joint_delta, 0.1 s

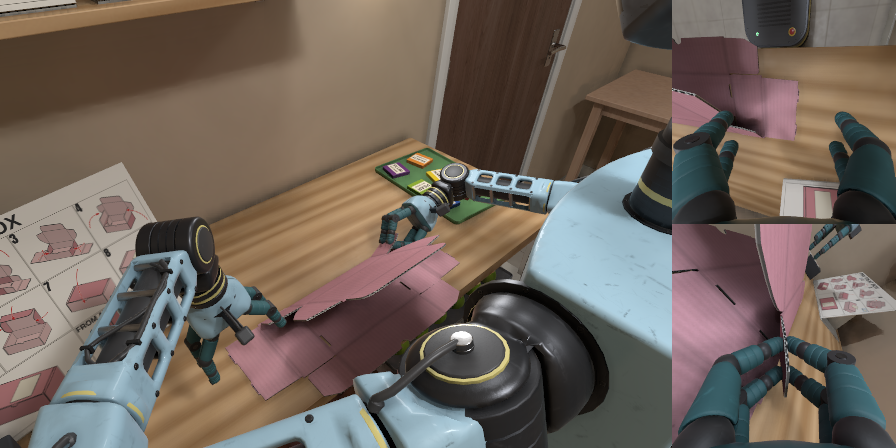R joints 26 43 -36 76 122 -71 -56, 482 -150 39, 4 94 -34, 62 25 75, 0, tips 18 -6 127, 19 7 128, -19 6 128, -19 -7 128. L joints 69 74 -72 117 94 -81 -49, 411 258 116, 0 -24 -97, 1 97 -24, 106, tips 19 61 131, 19 -61 131, -19 -61 132, -19 61 131. Torso joints 754. Base. Camera 7 426 659, 59 -52 -61, -66 -75 1

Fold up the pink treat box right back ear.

R465515513540487540374500t500515491i500472479m500474481r500528481 L502497501497500497501499i500500500r500500500 T499 B500500500
